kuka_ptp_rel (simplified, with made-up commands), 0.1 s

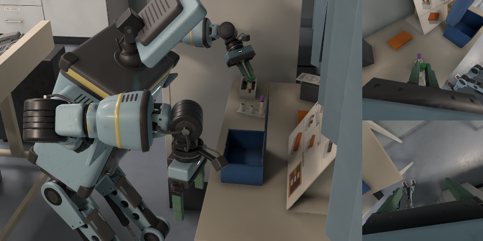R joints 3 130 31 92 126 -89 21, 479 -411 302, 0 0 -100, 0 -100 0, 110. L joints 133 124 -100 114 119 -64 -60, 334 533 146, 60 -43 -68, -66 -74 -12, 14. Torso joints 393. Base. Camera 873 -1289 1085, -36 78 -51, 92 40 -4

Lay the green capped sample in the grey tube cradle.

L: PTP_REL {A1 -2.36, A2 -1.42, A3 2.75, A4 -0.25, A5 -3.68, A6 -3.81, A7 -1.14}
L: GRIP(13.2)
